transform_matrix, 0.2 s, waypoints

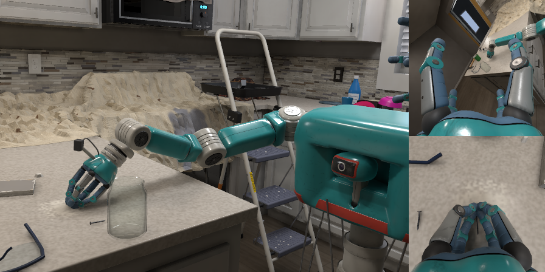R 786 -319 14, 72 -3 -69, -52 -69 -51, 0, tips 0 -7 124, 7 0 125, 0 6 123, -6 0 124. L 336 185 367, 58 -81 -7, -81 -59 2, 126, tips 0 73 123, 73 0 123, 0 -73 123, -73 0 123. Camera 1111 541 372, -62 -75 -21, -77 63 4
right matrix: 0.462 -0.516 0.721 0.786 -0.726 -0.688 -0.028 -0.319 0.510 -0.510 -0.692 0.014; gripper: 0.000; thumb: 0.000 -0.007 0.124; index: 0.007 0.000 0.125; middle: 0.000 0.006 0.123; ring: -0.006 0.000 0.124
left matrix: 0.060 -0.809 0.584 0.336 -0.043 -0.587 -0.809 0.185 0.997 0.024 -0.070 0.367; gripper: 0.126; thumb: 0.000 0.073 0.123; index: 0.073 0.000 0.123; middle: 0.000 -0.073 0.123; ring: -0.073 0.000 0.123

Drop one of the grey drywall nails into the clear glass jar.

right matrix: 0.460 -0.527 0.714 0.773 -0.730 -0.683 -0.034 -0.319 0.506 -0.506 -0.699 0.011; thumb: 0.000 -0.002 0.121; index: -0.001 0.000 0.121; middle: 0.000 0.000 0.120; ring: 0.000 0.000 0.121
left matrix: 0.060 -0.809 0.584 0.336 -0.043 -0.587 -0.809 0.185 0.997 0.023 -0.070 0.367
